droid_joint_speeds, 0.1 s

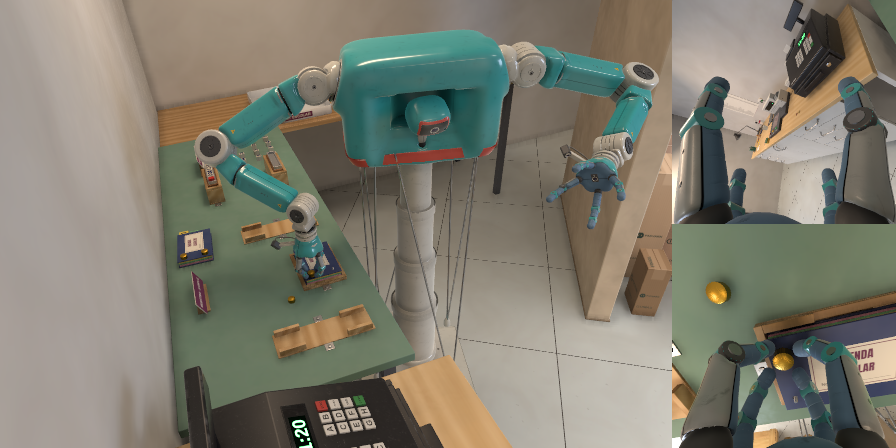R joints 16 69 -65 124 42 -67 -74, 228 -341 46, 0 -1 -100, -74 67 -1, 29, tips 0 -22 123, 21 0 123, 0 21 123, -21 0 123. L joints -6 77 -17 127 39 3 95, 429 291 354, 76 -64 -11, -63 -69 -36, 126, tips 0 73 123, 73 0 123, 0 -73 123, -73 0 123. Torso joints 649. Base. Camera 1312 -233 964, -82 -2 -57, 4 100 -8

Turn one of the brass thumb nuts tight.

[0.00, -0.01, 0.01, -0.01, 0.01, -0.01, -0.01, 0.77, 0.000, 0.000, 0.000, 0.000, 0.000, 0.000, 0.000, 0.000, 0.000, 0.000, 0.000, 0.000, 0.01, 0.00, -0.01, -0.01, 0.00, 0.00, 0.00, 0.00, 0.000, 0.000, 0.000, 0.000, 0.000, 0.000, 0.000, 0.000, 0.000, 0.000, 0.000, 0.000, 0.000, 0.000, 0.000, 0.00]
